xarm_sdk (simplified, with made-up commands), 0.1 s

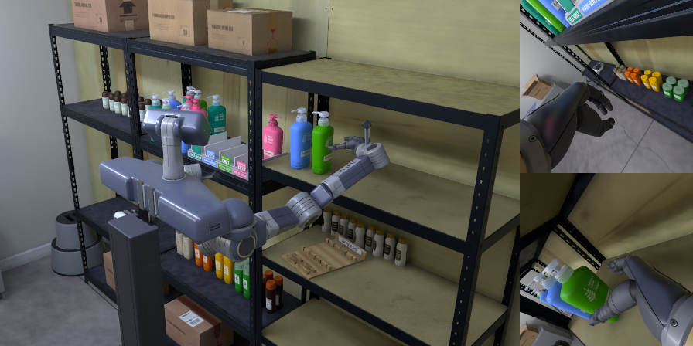R 710 -59 533, -16 96 -22, 99 16 0, 96, tips 15 -12 123, 21 106 124, 4 106 125, -12 107 121, -29 105 102. L 423 480 190, 3 5 -100, -44 -90 -6, 12, tips 15 -33 124, 24 -60 125, 6 -60 125, -10 -40 66, -21 -39 60. Base. Camera -727 -1216 1139, 62 69 -37, 74 -67 0
right.set_servo_cartesian([710.4, -59.5, 532.8, -179.2, -77.3, 98.6])
right.set_gripper_position(850)
right.move_thumb(15.1, -11.8, 123.1)
right.move_index(21.0, 105.8, 123.8)
right.move_middle(3.9, 106.2, 124.8)
right.move_ring(-12.4, 106.7, 121.1)
right.move_little(-28.7, 104.5, 102.2)
left.set_servo_cartesian([423.0, 479.8, 189.7, -176.4, -0.4, -26.0])
left.set_gripper_position(108)
left.move_thumb(14.6, -33.1, 124.1)
left.move_index(23.6, -60.3, 124.9)
left.move_middle(6.3, -60.3, 125.2)
left.move_ring(-9.6, -40.4, 65.6)
left.move_little(-21.3, -39.1, 59.6)
base.move(0.0, 0.0, 0.0)

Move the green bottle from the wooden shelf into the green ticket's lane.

right.set_servo_cartesian([708.9, -42.1, 533.2, -179.8, -77.2, 99.3])
right.move_thumb(15.3, -11.8, 123.4)
right.move_middle(3.9, 106.0, 124.8)
right.move_ring(-12.4, 106.5, 121.2)
right.move_little(-28.5, 104.5, 102.3)
left.set_servo_cartesian([422.8, 479.7, 189.7, -176.3, -0.4, -26.0])
left.set_gripper_position(110)
left.move_thumb(14.6, -33.4, 124.2)
left.move_index(23.5, -59.7, 125.0)
left.move_middle(6.3, -60.5, 125.3)
left.move_ring(-9.7, -41.1, 65.0)
left.move_little(-21.0, -39.2, 59.1)
